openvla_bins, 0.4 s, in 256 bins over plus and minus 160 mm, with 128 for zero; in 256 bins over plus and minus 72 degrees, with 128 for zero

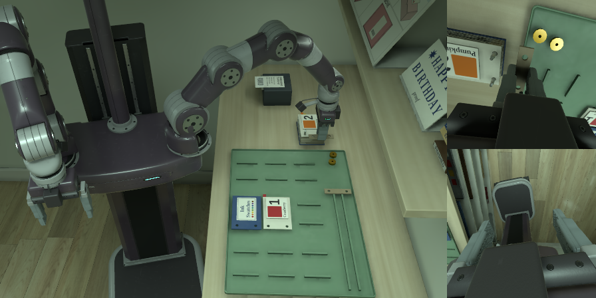R -360 149 1041, 3 73 69, -98 14 -12, 94. L 334 -51 1550, 2 72 69, -3 69 -72, 19. Base. Camera 1122, -3 -73 -69

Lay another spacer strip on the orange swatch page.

128 128 128 128 128 128 255 124 122 137 128 128 128 44 128 128 128
